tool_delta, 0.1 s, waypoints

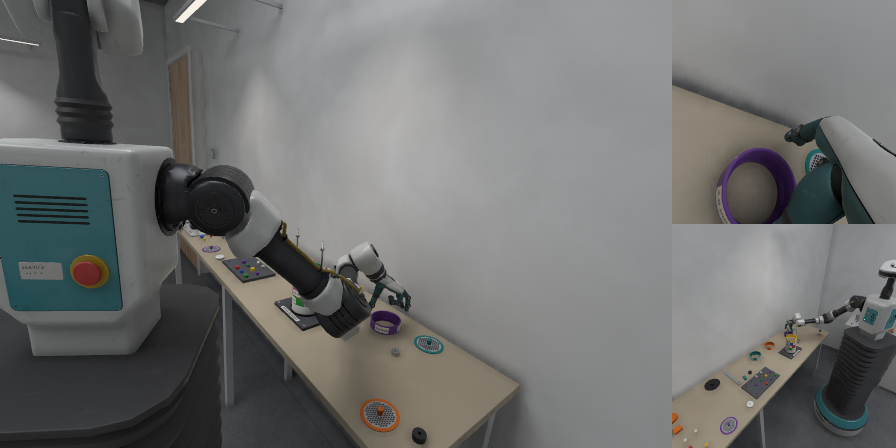R 207 537 962, 0 100 0, 96 0 30, 96, tips 15 -18 121, 22 107 124, 4 113 124, -10 41 65, -21 39 59. Base. Camera 609, 2 26 97, 100 -7 0

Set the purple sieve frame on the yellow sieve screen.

R500502530t500500500i500502500m500500500r500500499l501500500 B500500500
